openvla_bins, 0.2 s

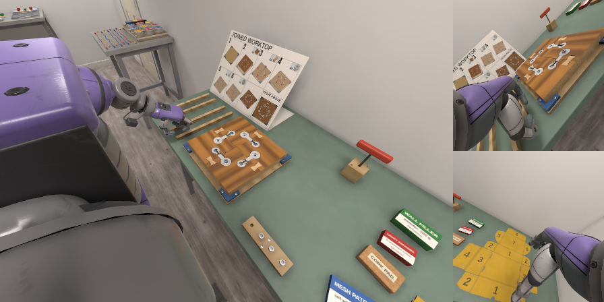R 418 284 -109, 0 66 75, 89 -34 30, 96, tips 15 -12 123, 21 106 124, 4 106 125, -13 107 122. L -178 -69 650, 4 57 82, -93 32 -17, 14, tips 17 -26 107, 17 -67 108, 6 -44 74, -10 -40 66. Base. Head 53 49. Camera 505, 0 -66 -76

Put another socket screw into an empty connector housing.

128 128 128 128 128 128 255 128 128 128 128 128 128 128 128 128 128 128 128 128 128 128 128 128 128 38 128 128 128 128 128 128 128 128 128 128 128 128 118 154 128 128 128
